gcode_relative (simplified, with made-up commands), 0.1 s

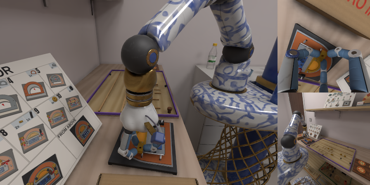R 467 382 44, 0 0 -100, 100 -7 0, 21, tips 0 -19 132, 16 9 132, -16 9 132. Base. Camera 451 669 348, 5 -90 -42, -100 -6 1

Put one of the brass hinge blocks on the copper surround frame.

G91 G1 X-2.0 Y0.1 Z-1.0 A0.0 B0.0 C0.0 S17.7
